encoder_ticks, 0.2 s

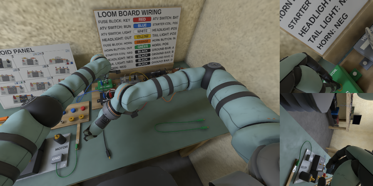R joints 78 42 -76 121 89 -36 -52, 342 91 145, 46 54 -70, -76 65 0, 12, tips 14 22 91, 14 57 92, 6 36 62. L joints 81 9 -56 36 58 -72 67, 684 18 73, 0 5 -100, -100 -1 0, 1, tips 12 -29 105, 13 -48 105, 5 -37 57. Torso joints 279. Base. Head -16 43. Camera 119 -23 546, 64 -20 -74, -27 -96 2
2938,2520,1180,3427,3065,1642,1453,12,14,22,91,14,57,92,6,36,62,2970,2150,1407,2455,2705,1225,2807,1,12,-29,105,13,-48,105,5,-37,57,279,0,0,2048,1866,2538

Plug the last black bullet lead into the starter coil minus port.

2938,2520,1180,3426,3066,1642,1451,12,14,22,91,14,58,91,6,37,62,2963,2153,1405,2462,2700,1228,2811,0,16,-56,93,18,-23,93,5,-37,56,279,0,0,2048,1864,2538
